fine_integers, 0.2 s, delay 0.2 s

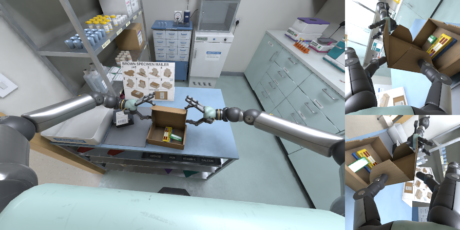R 541 -49 1036, 11 97 -24, 42 17 89, 64, tips 0 -43 145, 23 96 135, 0 39 146, -23 95 135. L 556 165 1030, 0 -97 -24, -40 22 -89, 70, tips 0 44 145, 23 -99 132, 0 -44 146, -23 -99 132. Base. Head 5 52. Camera 132 6 1547, 61 5 -79, 8 -100 0
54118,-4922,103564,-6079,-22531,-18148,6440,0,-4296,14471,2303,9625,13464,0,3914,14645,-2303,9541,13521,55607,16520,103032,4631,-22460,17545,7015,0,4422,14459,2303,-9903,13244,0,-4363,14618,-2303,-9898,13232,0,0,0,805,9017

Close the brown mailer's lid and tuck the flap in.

55150,-4423,103208,-8418,-21839,-15504,7029,0,-4524,14470,2303,10299,12952,0,4265,14645,-2303,10248,12961,56538,16047,102751,7048,-22022,14911,4061,0,3446,14460,2303,-9327,13702,0,-3318,14619,-2303,-8942,13907,0,-8,-1,778,9001
